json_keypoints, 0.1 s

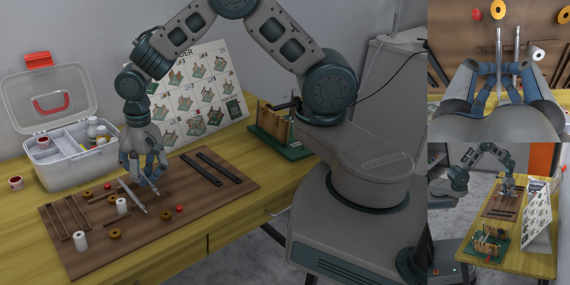R 567 90 67, 1 0 -100, 94 33 0, 18, tips 0 -18 156, 19 0 156, 0 19 156, -19 0 156. Base. Camera 32 637 624, 44 -73 -52, -86 -52 0
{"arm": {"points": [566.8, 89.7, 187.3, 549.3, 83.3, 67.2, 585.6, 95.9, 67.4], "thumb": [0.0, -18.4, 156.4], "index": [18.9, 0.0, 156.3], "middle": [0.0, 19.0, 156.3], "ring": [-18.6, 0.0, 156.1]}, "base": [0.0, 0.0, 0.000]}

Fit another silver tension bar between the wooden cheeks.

{"arm": {"points": [554.4, 57.2, 198.6, 542.8, 53.6, 78.7, 565.4, 59.3, 78.6], "thumb": [0.0, -13.5, 154.4], "index": [11.2, 0.0, 153.2], "middle": [0.0, 11.5, 153.1], "ring": [-12.0, 0.0, 153.1]}}
